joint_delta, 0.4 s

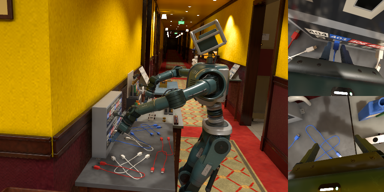R joints 85 64 -97 119 65 -71 59, 458 -266 158, 34 0 -94, 1 -100 1, 110. L joints 79 54 -105 94 47 -45 64, 578 295 85, 58 0 -81, 0 -100 0, 29. Torso joints 444. Base. Camera 287 1739 645, 8 -98 -20, -99 -9 4

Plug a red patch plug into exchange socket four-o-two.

L530553512579515457489500 B500500500
